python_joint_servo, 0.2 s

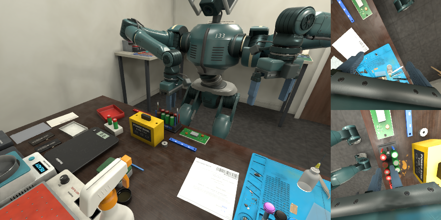R joints 104 17 -110 103 -79 72 -9, 406 -25 105, -1 -1 -100, 100 -1 -1, 22. L joints 127 67 -115 111 -74 94 -89, 401 324 231, 0 -1 -100, -76 65 -1, 110. Torso joints 309. Base. Camera 950 316 436, -72 -49 -48, -57 82 0
right.servo_j([1.823, 0.304, -1.923, 1.792, -1.381, 1.261, -0.150])
right.gripper.move(0.022)
left.servo_j([2.219, 1.173, -2.001, 1.939, -1.284, 1.643, -1.558])
left.gripper.move(0.110)
torso.move(0.309)
base.move(0.000, 0.000, 0.000)

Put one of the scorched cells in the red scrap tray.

right.servo_j([1.780, 0.286, -1.956, 1.785, -1.428, 1.218, -0.132])
left.servo_j([2.220, 1.173, -2.000, 1.938, -1.283, 1.644, -1.559])
